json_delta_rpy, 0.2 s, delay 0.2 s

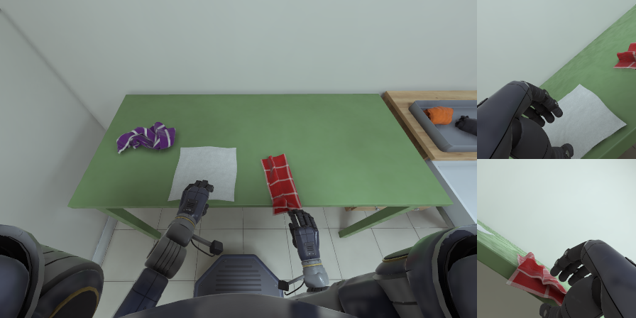R 291 -192 813, 81 10 -57, 57 7 82, 39, tips 15 19 124, 21 74 126, 4 74 125, -13 75 122, -28 77 109. L 339 103 903, 45 -10 -88, -87 18 -47, 39, tips 15 -20 124, 21 -74 126, 4 -74 126, -12 -74 121, -28 -76 109. Base. Head 0 56. Camera 102 0 1491, 56 0 -83, 0 -100 0

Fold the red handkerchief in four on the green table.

{"right": {"position": {"x": 17.6, "y": 2.2, "z": -2.3}}}
